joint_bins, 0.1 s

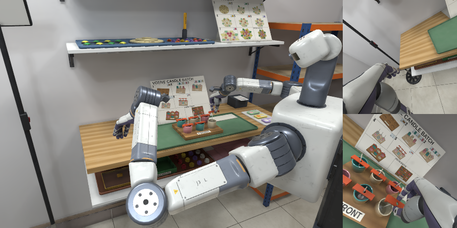R joints 81 61 -79 99 -126 76 -117, 617 -363 140, 0 0 -100, 92 -39 0, 6, tips 15 31 124, 16 60 125, 6 44 67, -10 42 59, -21 41 54. L joints 56 57 -29 115 59 -97 36, 539 317 235, 0 0 -100, -100 0 0, 96, tips 15 12 123, 21 -106 124, 4 -106 125, -12 -107 122, -28 -104 102. Torso joints 700. Base. Camera -95 791 675, 62 -68 -39, -73 -68 2

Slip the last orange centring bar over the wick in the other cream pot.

127 127 128 127 127 127 128 0 128 128 128 128 128 128 128 128 128 128 128 128 128 128 128 128 128 128 128 128 128 128 255 128 128 128 128 128 128 128 128 128 128 128 128 128 128 128 128 128 128 128
